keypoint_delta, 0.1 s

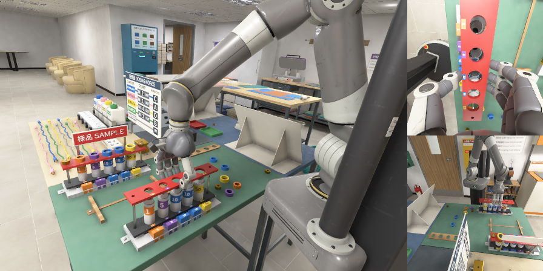R -57 393 594, -1 100 2, -65 -3 76, 52, tips 0 -39 176, 30 37 178, 0 37 178, -30 36 178. Base. Camera 1347, 3 37 93, 100 -8 0

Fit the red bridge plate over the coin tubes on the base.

R499503500490499512510500490t500527492i500485497m500485497r500485497 B500500500
